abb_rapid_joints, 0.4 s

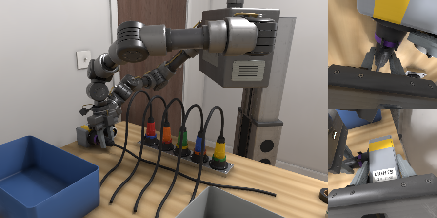R joints 39 21 -55 90 -30 -29 -128, 609 4 64, 54 64 -55, 76 -65 -1, 65. L joints 89 -3 -127 63 -66 20 -63, 551 98 35, -15 13 -98, -66 -75 0, 35. Torso joints 771. Base. Camera 449 1031 496, -12 -94 -33, -99 12 2
T_ROB_R: MoveAbsJ [38.9,20.5,-54.9,90.1,-30.2,-29.4,-128.2], vmax, fine, tool0;
T_ROB_R: g_MoveTo 65.5;
T_ROB_L: MoveAbsJ [89.0,-3.4,-127.1,62.8,-66.1,20.4,-63.3], vmax, fine, tool0;
T_ROB_L: g_MoveTo 34.6;
Set_torso [771.0];
Set_base [0.0,0.0,0.0];

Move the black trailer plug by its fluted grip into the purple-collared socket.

T_ROB_R: MoveAbsJ [38.7,20.4,-55.3,90.0,-29.2,-29.6,-129.3], vmax, fine, tool0;
T_ROB_R: g_MoveTo 78.5;
T_ROB_L: MoveAbsJ [89.0,-3.5,-127.0,62.3,-66.0,20.6,-63.4], vmax, fine, tool0;
T_ROB_L: g_MoveTo 49.2;
